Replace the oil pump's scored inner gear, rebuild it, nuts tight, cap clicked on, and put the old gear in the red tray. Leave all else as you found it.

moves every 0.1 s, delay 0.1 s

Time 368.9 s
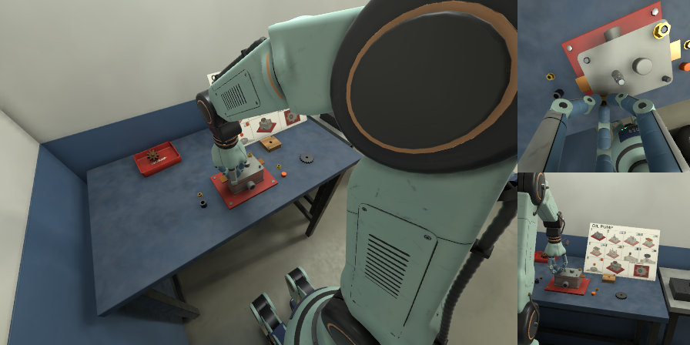C550 R481613345501600506597501476009t500488645i511506646m490506645e529512281

R500492500499443496500i503502500m497502500
R500491500499441497500t500497501i503502501m497501501
R500493500500440497500i502502501m497501501
R500498500500441497500t500497501m497501501
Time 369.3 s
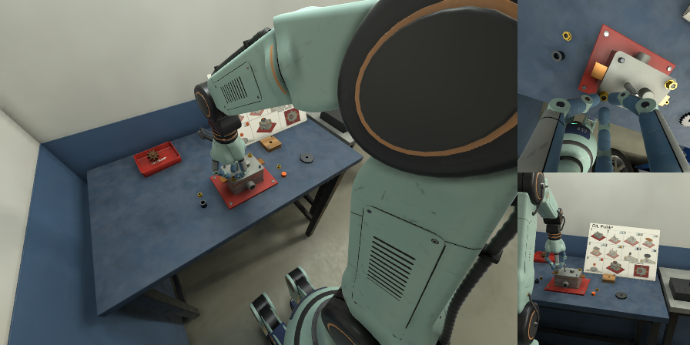C550 R481609345501600506582496557016t500484646i515508646m487508645e530511280

R500500500500441496500
R500500500500441496500i501501500m498501501
R500500500499441497500
R500500500499441497500
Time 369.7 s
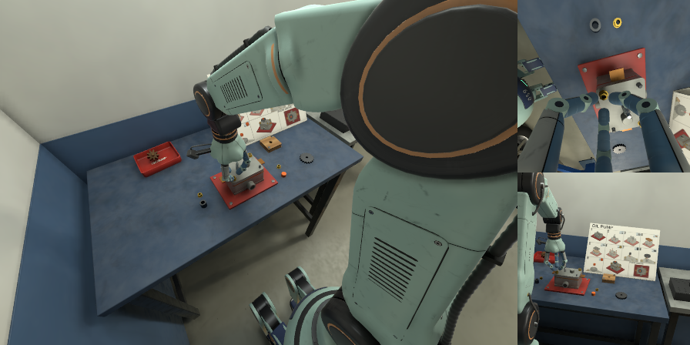C550 R481609345501600506507493600020t500482646i515509646m485509646e531511280

R500500500500441496500
R500500500500440496500
R500500500500440497500
R500500500500441497500
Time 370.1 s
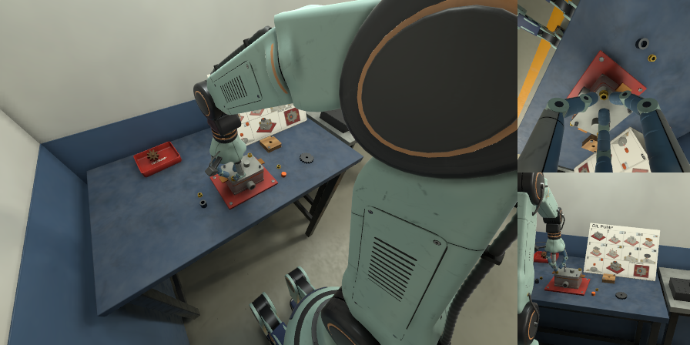C550 R481609345501600506426497567021t500482647i516509646m484509647e530511280

R500500500500441496500
R500500500500441496500
R500500500499441496500
R500500500499440496500
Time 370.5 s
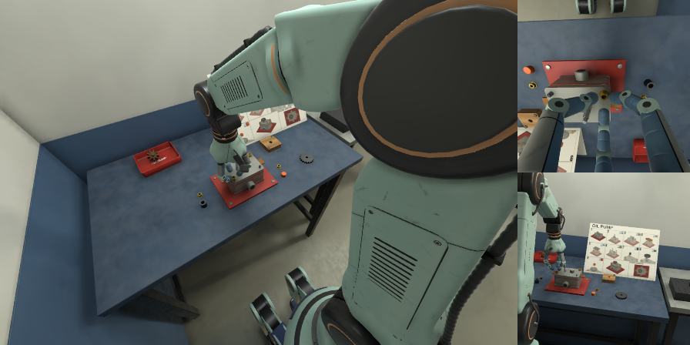C550 R481609345501600506401502485021t500482647i516509646m484509647e531511280

R500501500500441497500
R500501500500441497500
R500505500500440497500
R500510500500440497500
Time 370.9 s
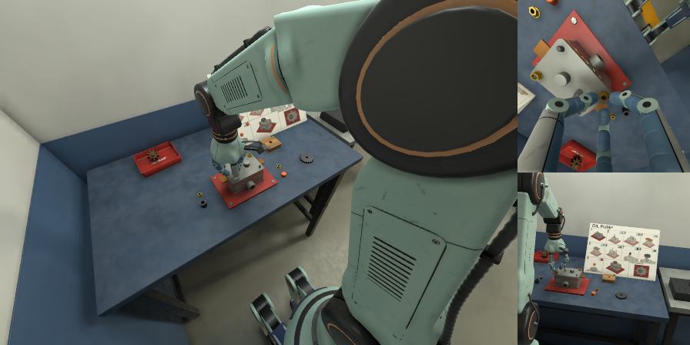C550 R481609345501600506450506414021t500482647i516509646m484509647e530511280

R500511500500441496500
R500510500500446497500
R500506500500466498500
R500502500500488499500
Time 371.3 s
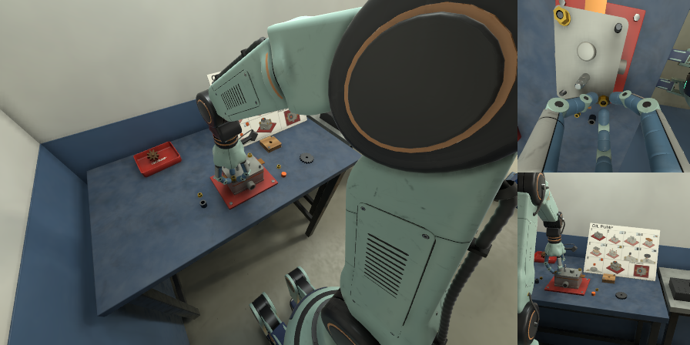C550 R481614345501600506529505404021t500482647i516509646m484509647e529512282

R500500500500498500500
hold
hold
R500500500500502500500t500505500i496498500m504497500
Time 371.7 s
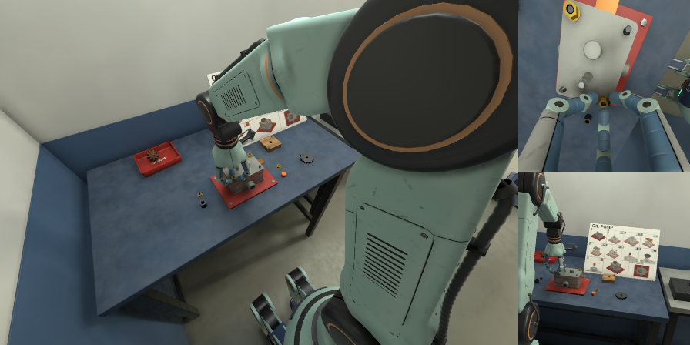C550 R481614345501600506534505406021t500482647i516509646m484509647e529512282

R500500500500508500500
R500500500500527502500t500505500m504497500
R500500500500547503500t500501500i499500500m501500500
R500500499500557503500t500506497i493496496m508496496
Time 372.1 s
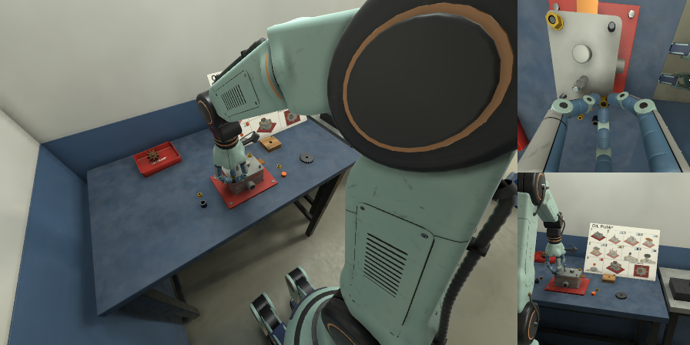C550 R481614345501600506506506400012t500486647i513507646m488507647e529512282

R500500499500560503500t500514492i483490489m517490488
R500500500500559503500t500521488i477486483m524485482
R500500500500559503500t500521487i477487483m524485481
R500499500501559503500t500522486i475485481m526484479
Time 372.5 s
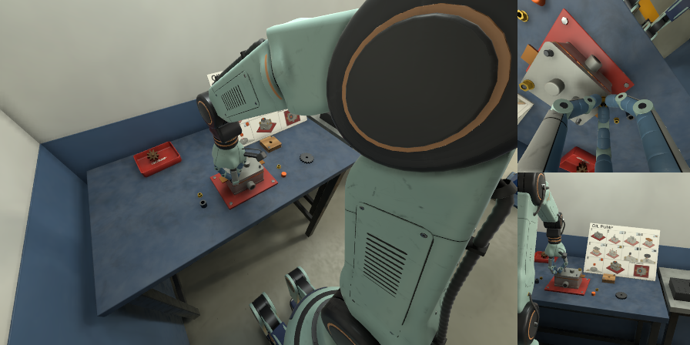C550 R481614345501600506426505433007t500488646i510506644m490506645e529512282

R500499500501559503500i476485481
R500499500500558504500t500522486m527485478
R500499500500558504500i476484480
R501499500500559503500t500522485m528484477
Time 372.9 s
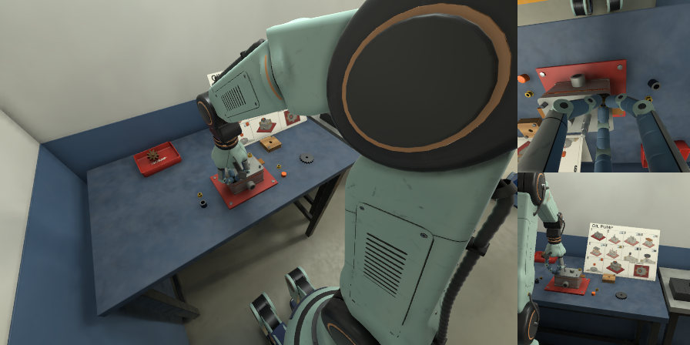C550 R481614345501600506401500515007t500489645i509506644m490505645e529512282

R500499500500559503500
R500499499501559504500
R501499499501559504500t500520487
R500499499500559503500i475485479
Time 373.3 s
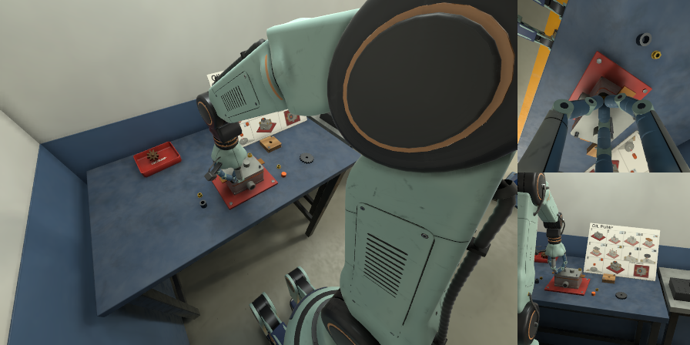C550 R481614345501600507449495586004t500491644i509505644m492506644e529512282

R500499499500559503500
R500503499500558503500
R500503499500558504500
R500503499500559504500
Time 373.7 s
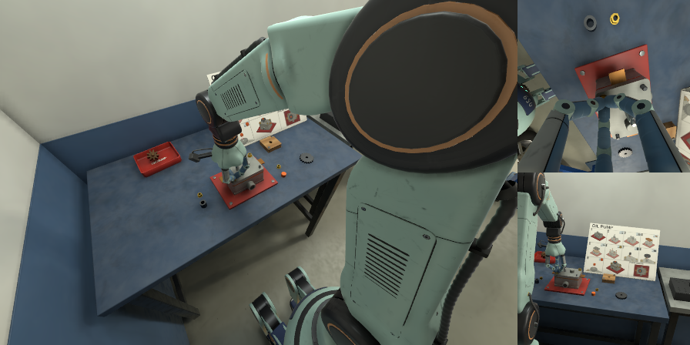C550 R481613345501600507535493593000t500494642i508504644m493505644e529512282

R500503499500559503500
R500503499500559503500
R500503500500559504500
R500503500500558504500
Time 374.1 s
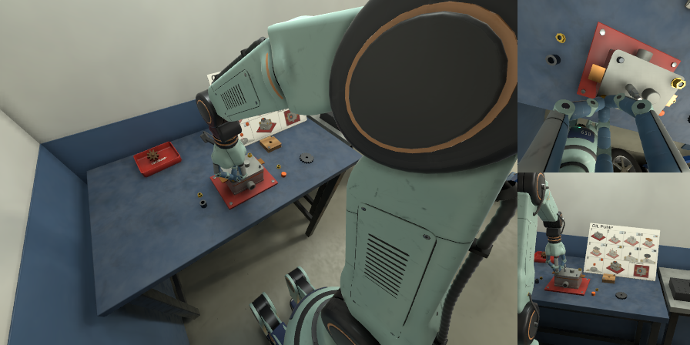C550 R481613345501600506595497531000t500494642i508504644m493505644e529512282

R499503500500554503500
R499503500500534502500
R500503500500512501500
R500503500500502500500
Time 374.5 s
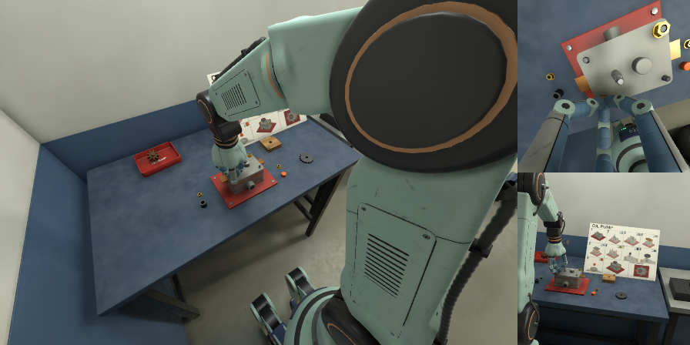C550 R481613345501600506595501469000t500493643i508504644m493504644e529512282

hold
hold
R500500500t500517489i476487480m524486480
R500498500500495500500t500511493i482491487m517490487
R500496500500475499500t500498500i496499497m503498497
